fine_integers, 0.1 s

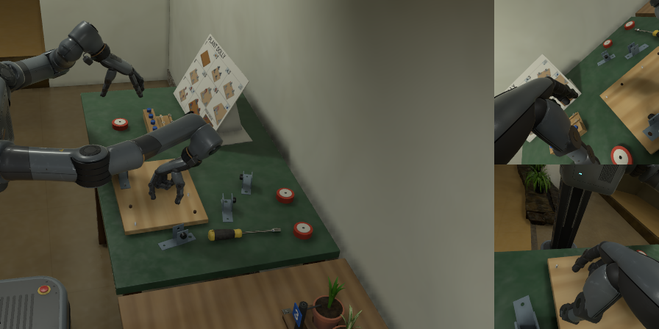R 571 -180 915, -11 -28 -95, -84 55 -6, 38, tips 17 9 123, 27 83 125, 6 44 75, -13 40 67. L 471 185 1070, 0 0 -100, -100 0 0, 96, tips 17 13 122, 29 -106 123, 6 -107 125, -18 -107 121. Base. Camera 386 -1528 2022, 24 78 -58, 97 -24 9
57064,-18024,91532,13649,-25517,2868,3792,1690,898,12341,2685,8311,12494,560,4369,7474,-1312,4038,6670,47065,18540,106997,22203,-22199,-19,9600,1696,1269,12195,2906,-10601,12348,560,-10693,12458,-1799,-10701,12100,0,0,0

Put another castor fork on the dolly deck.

56989,-18015,91589,13656,-25521,2879,3774,1657,822,12341,2706,8334,12494,560,4417,7449,-1322,4047,6624,46973,18536,107041,22213,-22208,-5,9600,1696,1269,12195,2906,-10601,12348,560,-10693,12458,-1799,-10700,12100,2967,-140,-1043
